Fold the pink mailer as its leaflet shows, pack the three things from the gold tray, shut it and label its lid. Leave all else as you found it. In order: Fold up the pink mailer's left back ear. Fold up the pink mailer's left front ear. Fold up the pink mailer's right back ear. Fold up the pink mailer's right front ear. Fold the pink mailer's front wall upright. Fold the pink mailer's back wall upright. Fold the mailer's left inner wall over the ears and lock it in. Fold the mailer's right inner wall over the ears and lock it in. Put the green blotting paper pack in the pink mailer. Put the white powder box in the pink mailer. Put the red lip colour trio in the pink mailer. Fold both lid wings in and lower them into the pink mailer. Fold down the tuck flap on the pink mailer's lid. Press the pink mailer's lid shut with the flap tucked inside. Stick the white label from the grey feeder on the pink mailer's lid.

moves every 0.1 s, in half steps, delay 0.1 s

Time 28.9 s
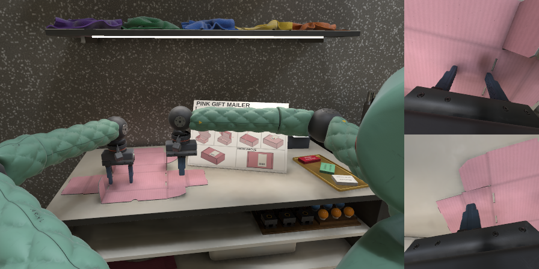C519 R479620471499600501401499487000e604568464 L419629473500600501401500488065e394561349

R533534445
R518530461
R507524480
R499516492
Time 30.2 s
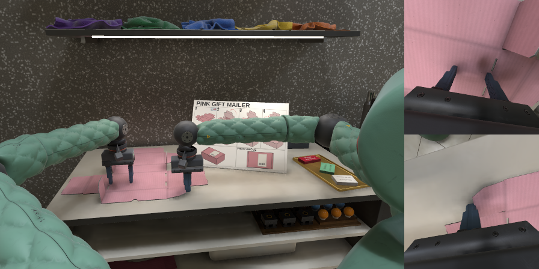C519 R484629459500600500401500486000e609572465 L419629473500600501401500488065e394561349

R490480500500500510500
R488478499499500514500
R486476499499500519500
R481472499497500525500
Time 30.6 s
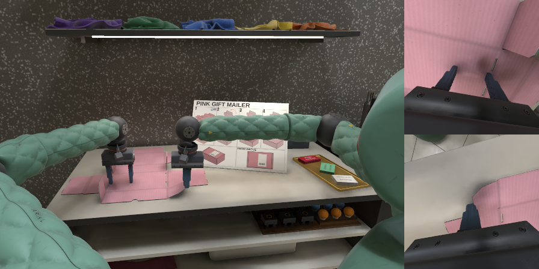C519 R482624459492600499401491486000e612573465 L419629473500600501401500488065e394561349

R475470497497502528500
R462470495497502525500e502512501
R450474494499500519500
R440480491499500504500
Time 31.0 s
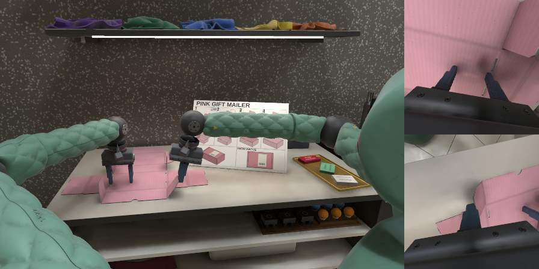C519 R476619458476597497404476487000e615574465 L419629473500600501401500488065e394561349

R437494489501500488500
R437510489505500476500
R443520491507500470500
R454530492504500474500
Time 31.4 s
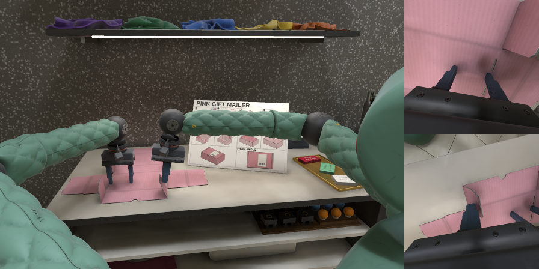C519 R460620456490600499401490486000e592570462 L419629473500600501401500488065e394561349

R467536494502500480500
R484532498503500490500
R493522500
R500514500
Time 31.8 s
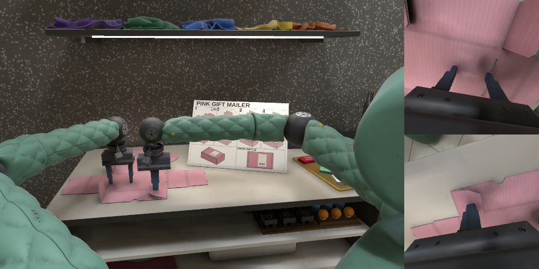C519 R455626456500600500401500486000e582570460 L419629473500600500401500488065e394561349

R501510498
hold
R501498496500504500500
R504476484498522499500
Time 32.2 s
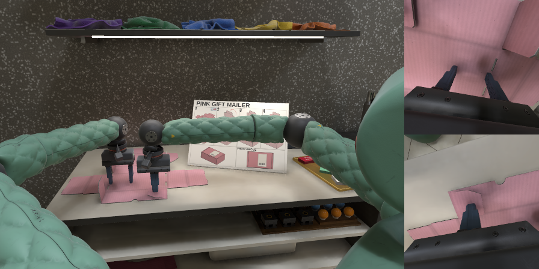C519 R455627456500600501401500486000e582571460 L419629473500600501401500488065e394561349

R506452467498540499500
R513442458500560500500e504464495
R519450452500574500500
R527472453500582500500
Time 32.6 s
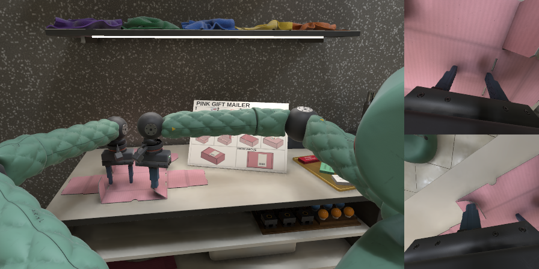C519 R457617447500600500405500530000e583563459 L419629473500600501401500488065e394561349

R530498458499586502500
R531516471502588504500
R529522487508588506500
R526528501513584507500e516492502
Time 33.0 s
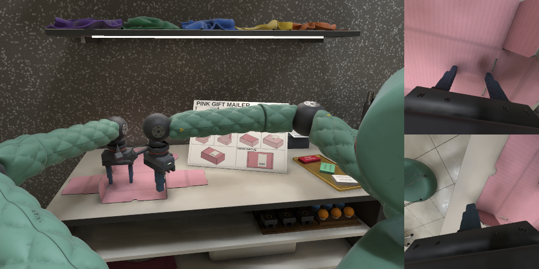C519 R463619441498600503437497577000e588561460 L419629473500600501401500488065e394561349

R523534512515576506500e507494500
R517532514511556505500e502504501
R511526513506536505500
R507514507503516502500
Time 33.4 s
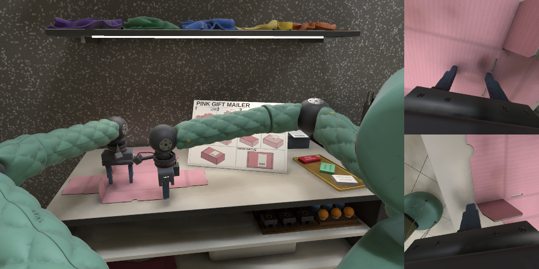C519 R467626443498599513482487597000e591559460 L419629473500600501401500488065e394561349

hold
R502498501500500500500
hold
hold
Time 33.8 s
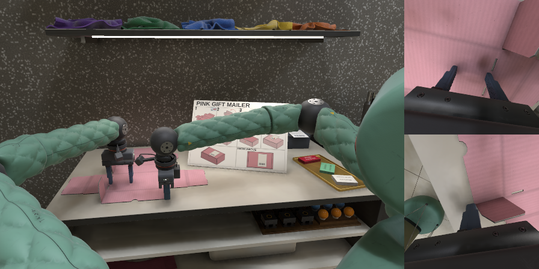C519 R467627444498599514486486598000e592559460 L419629473500600501401500488065e394561349

hold
R503488502
R504478508
R503470512497502500500
R501466516494502498500
